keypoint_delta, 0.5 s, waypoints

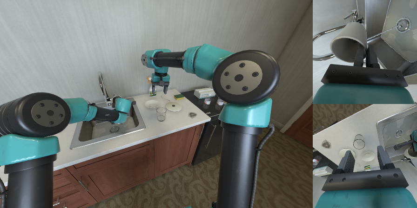R 17 294 579, -7 100 1, -98 -6 -19, 61. L -292 455 664, -50 49 71, 0 82 -57, 10. Camera 1521, 0 55 83, 100 0 0

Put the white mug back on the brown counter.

R430565538427504484469477551 L405472464479528440461547424
